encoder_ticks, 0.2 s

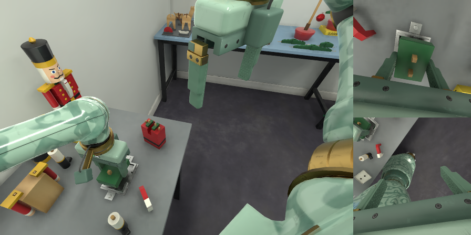R joints 133 64 -74 133 -105 142 23, 319 -255 336, -1 0 -100, 0 -100 0, 110. L joints 98 3 -98 87 115 -100 62, 471 -50 54, -1 2 -100, 80 60 1, 57. Torso joints 216. Base. Camera 185 -51 499, 54 -43 -72, -62 -78 0
3559,2774,1208,3557,859,3663,2309,110,3160,2078,938,3033,3359,912,2755,57,216,0,0,2048

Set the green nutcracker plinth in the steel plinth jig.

3559,2774,1208,3557,859,3662,2310,110,3142,2057,937,2998,3338,922,2740,46,216,0,0,2048
